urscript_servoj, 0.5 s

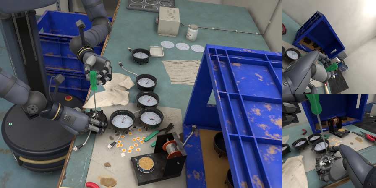R joints 80 26 -129 75 79 10 69, 592 -27 30, -14 69 -71, 98 19 0, 78, tips 18 0 125, 24 91 125, 6 95 125, -10 43 56, -22 41 51. L joints 21 12 -48 103 -47 -44 156, 601 -25 232, 67 -74 1, -74 -67 -1, 14, tips 16 -33 124, 25 -62 125, 4 -62 125, -10 -43 55, -22 -42 51. Torso joints 699. Camera 1139 -360 743, -52 53 -67, 65 75 9
servoj([1.3879, 0.4550, -2.2468, 1.3107, 1.3863, 0.1752, 1.2089]) # right
rq_move(49) # right
set_thumb([0.018, 0.000, 0.125]) # right
set_index([0.024, 0.091, 0.125]) # right
set_middle([0.006, 0.095, 0.125]) # right
set_ring([-0.010, 0.043, 0.056]) # right
set_little([-0.022, 0.041, 0.051]) # right
servoj([0.3729, 0.2163, -0.8347, 1.7890, -0.8278, -0.7627, 2.7196]) # left
rq_move(218) # left
set_thumb([0.016, -0.033, 0.124]) # left
set_index([0.025, -0.062, 0.125]) # left
set_middle([0.004, -0.062, 0.125]) # left
set_ring([-0.010, -0.043, 0.055]) # left
set_little([-0.022, -0.042, 0.051]) # left
set_torso([0.699])

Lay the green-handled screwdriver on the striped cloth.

servoj([1.3951, 0.4458, -2.2694, 1.2974, 1.3716, 0.1916, 1.2388]) # right
rq_move(88) # right
set_thumb([0.015, 0.036, 0.122]) # right
set_index([0.023, 0.073, 0.125]) # right
set_middle([0.006, 0.079, 0.124]) # right
set_ring([-0.010, 0.042, 0.056]) # right
set_little([-0.021, 0.041, 0.051]) # right
servoj([0.3660, 0.2886, -0.7875, 1.7887, -0.6799, -0.5730, 2.6540]) # left
rq_move(254) # left
set_thumb([0.019, -0.066, 0.108]) # left
set_index([0.022, -0.045, 0.119]) # left
set_middle([0.005, -0.047, 0.119]) # left
set_ring([-0.011, -0.043, 0.055]) # left
set_little([-0.021, -0.041, 0.052]) # left
